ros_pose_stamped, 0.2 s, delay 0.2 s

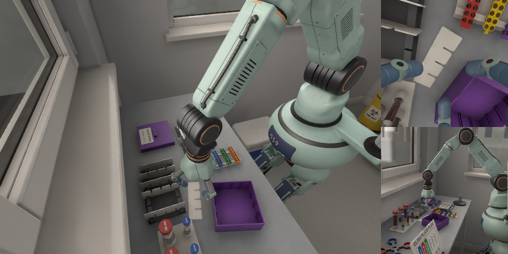R 452 97 74, -1 -1 -100, -96 27 1, 58, tips 0 -37 139, 32 18 139, -32 18 138. Base. Camera 565 369 595, -23 -68 -69, -95 32 -1
pose: {position: {x: 0.4521, y: 0.0975, z: 0.0736}, orientation: {x: 0.603, y: -0.798, z: 0.000, w: 0.009}}
gripper: {position: 0.0577}
thumb: {thumb_x: 0.0000, thumb_y: -0.0371, thumb_z: 0.1385}
index: {index_x: 0.0321, index_y: 0.0182, index_z: 0.1386}
middle: {middle_x: -0.0318, middle_y: 0.0180, middle_z: 0.1383}
base: {forward: 0.0000, left: 0.0000, turn_left: 0.000}

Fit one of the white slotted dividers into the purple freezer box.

pose: {position: {x: 0.4519, y: 0.0964, z: 0.0627}, orientation: {x: 0.603, y: -0.798, z: 0.002, w: 0.008}}
thumb: {thumb_x: 0.0000, thumb_y: -0.0369, thumb_z: 0.1381}
index: {index_x: 0.0323, index_y: 0.0184, index_z: 0.1387}
middle: {middle_x: -0.0315, middle_y: 0.0186, middle_z: 0.1385}
